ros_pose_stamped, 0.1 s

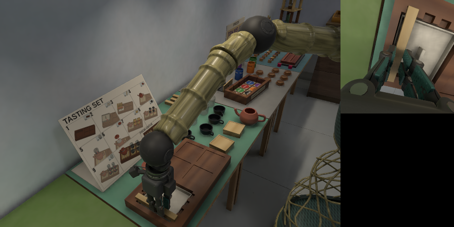R 805 348 812, 4 -2 -100, -45 -89 0, 18. Camera 679 811 1460, 14 -82 -56, -99 -14 -4
pose: {position: {x: 0.8053, y: 0.3484, z: 0.8116}, orientation: {x: 0.973, y: -0.231, z: 0.020, w: 0.005}}
gripper: {position: 0.0176}

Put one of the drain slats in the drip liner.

pose: {position: {x: 0.8054, y: 0.3483, z: 0.8122}, orientation: {x: 0.973, y: -0.231, z: 0.020, w: 0.005}}
gripper: {position: 0.0326}
